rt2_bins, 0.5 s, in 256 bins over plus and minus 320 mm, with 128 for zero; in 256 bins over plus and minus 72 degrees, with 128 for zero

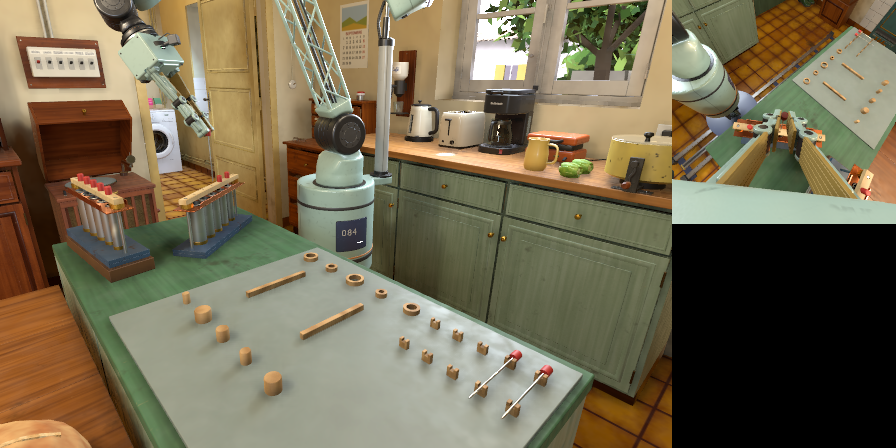R 211 -488 308, 34 45 -82, 80 -60 0, 12. Base. Camera 1318 -637 426, -85 41 -34, 43 90 0

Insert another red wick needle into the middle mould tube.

0 126 127 128 129 127 127 245 128 128 128
